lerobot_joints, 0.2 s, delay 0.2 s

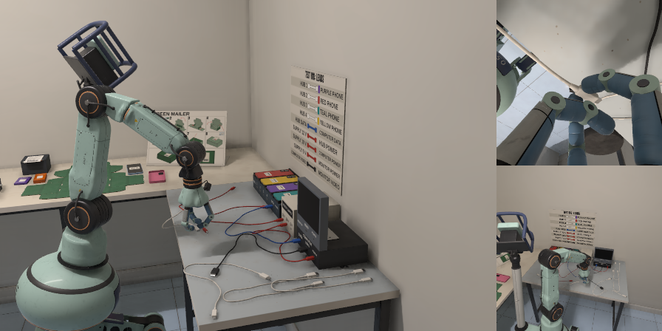R joints 28 -9 120 8 58 37, 311 -145 77, 0 2 -100, 35 -94 -2, 20, tips 0 28 103, 13 4 133, -12 2 133. Torso joints 74. Base. Camera 170 -1496 710, 22 93 -30, 97 -24 -2
{"j1.pos": 28.0, "j2.pos": -8.6, "j3.pos": 120.0, "j4.pos": 8.2, "j5.pos": 57.9, "j6.pos": 37.4, "grip.pos": 14, "thumb_x.pos": 0.0, "thumb_y.pos": 28.4, "thumb_z.pos": 102.5, "index_x.pos": 13.2, "index_y.pos": 3.9, "index_z.pos": 133.1, "middle_x.pos": -12.2, "middle_y.pos": 2.0, "middle_z.pos": 133.0, "t1.pos": 73.6, "forward.pos": 0.0, "left.pos": 0.0, "turn_left.pos": 0.0}

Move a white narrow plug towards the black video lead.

{"j1.pos": 36.2, "j2.pos": -2.7, "j3.pos": 120.3, "j4.pos": 10.2, "j5.pos": 52.2, "j6.pos": 46.8, "grip.pos": 4, "thumb_x.pos": 0.0, "thumb_y.pos": 28.0, "thumb_z.pos": 102.3, "index_x.pos": 1.1, "index_y.pos": 0.3, "index_z.pos": 125.7, "middle_x.pos": -0.6, "middle_y.pos": 2.1, "middle_z.pos": 127.1, "t1.pos": 73.7, "forward.pos": 0.1, "left.pos": 0.2, "turn_left.pos": 0.0}
